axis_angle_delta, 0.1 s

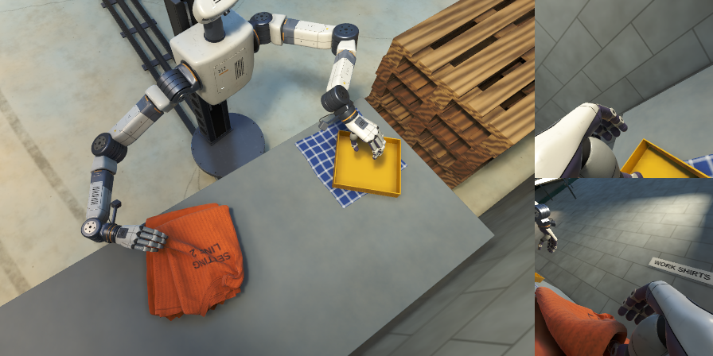R 466 -603 917, 70 51 -50, 41 29 87, 37, tips 15 21 124, 21 72 125, 4 73 125, -13 73 121, -27 75 109. L 728 113 1002, 42 5 -91, -90 -12 -42, 60, tips 15 -9 124, 21 -84 125, 4 -84 125, -12 -85 122, -28 -87 109. Base. Camera 881 -526 2006, -28 29 -91, 68 73 2

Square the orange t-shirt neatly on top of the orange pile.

right position: 0.0 0.0 -0.3; gripper: 3.0; thumb: 0.0 0.4 0.0; index: 0.0 -0.5 0.0; middle: 0.0 -0.4 0.0; ring: 0.0 -0.4 0.0; little: 0.0 -0.5 0.0
left gripper: 6.0; thumb: 0.0 0.0 0.0; index: 0.0 0.0 0.0; middle: 0.0 0.0 0.0; ring: 0.0 0.0 0.0
base: 0.0 0.0 0.0
